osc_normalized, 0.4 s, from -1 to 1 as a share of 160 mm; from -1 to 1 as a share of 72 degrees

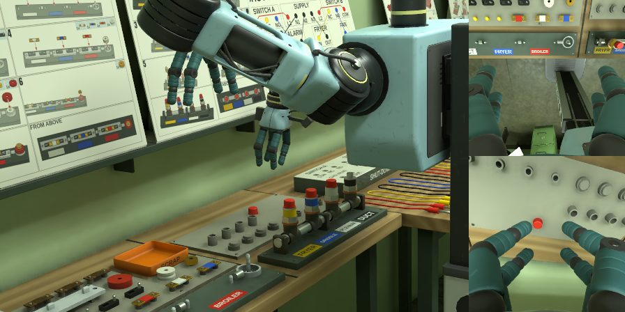R 524 -231 147, 16 8 -98, -23 97 4, 33, tips 19 -24 131, 19 25 131, -19 25 131, -19 -25 131. L 359 202 388, 0 0 -100, 0 -100 0, 112, tips 19 66 131, 19 -66 131, -19 -66 131, -19 66 131. Base. Camera -544 1279 597, 60 -77 -23, -79 -60 -5

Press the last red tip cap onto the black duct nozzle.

[0.310, -0.014, -0.258, -0.019, 0.017, -0.125, 0.41, 0.000, 0.000, 0.000, 0.000, 0.000, 0.000, 0.000, 0.000, 0.000, 0.000, 0.000, 0.000, -0.002, 0.002, 0.000, 0.000, 0.000, 0.000, -1.00, 0.000, 0.000, 0.000, 0.000, 0.000, 0.000, 0.000, 0.000, 0.000, 0.000, 0.000, 0.000, 0.000, 0.000, 0.000]
